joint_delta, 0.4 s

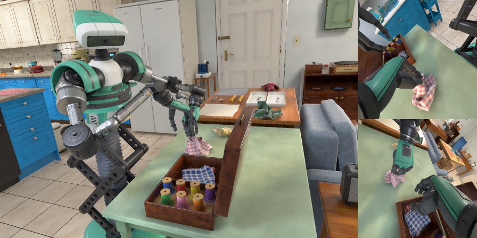R joints 49 43 -43 124 59 -80 11, 430 -63 192, 1 -1 -100, 64 77 0, 36, tips 15 21 124, 21 72 125, 4 72 125, -12 73 122, -28 75 109. L joints 52 48 -57 108 90 -70 -48, 409 85 97, 0 0 -100, 9 100 0, 0, tips 14 -37 126, 21 -50 125, 3 -49 126, -12 -47 121, -27 -49 109. Torso joints 269. Base. Camera 811 -987 564, -37 87 -32, 93 36 -9

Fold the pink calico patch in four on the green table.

R480461451517393491599501t500500500i500500500m500500500r500500500l500500500 L496579518560506537578500t502482494i499509497m501505497r500500500l500499500 B500500500
